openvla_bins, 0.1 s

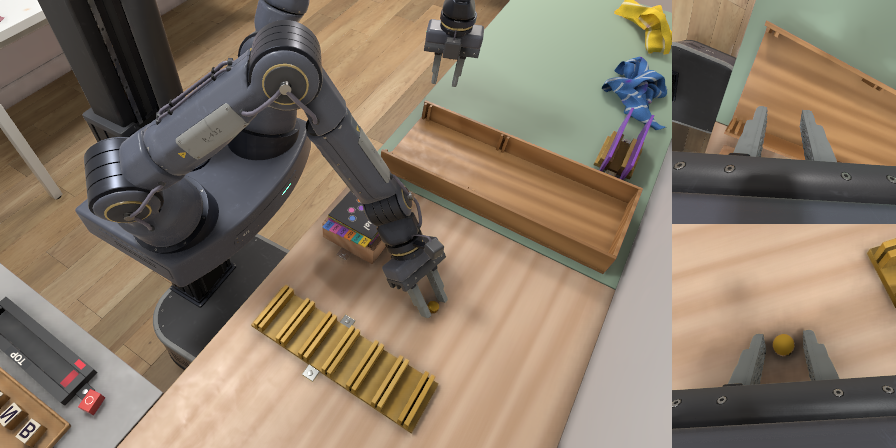R 185 151 925, 43 84 33, -74 54 -41, 38. L 240 -320 1062, 0 60 80, 97 18 -14, 33. Base. Camera 849, 0 -60 -80

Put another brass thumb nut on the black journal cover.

128 128 128 128 128 128 0 128 128 128 128 128 128 77 128 128 128
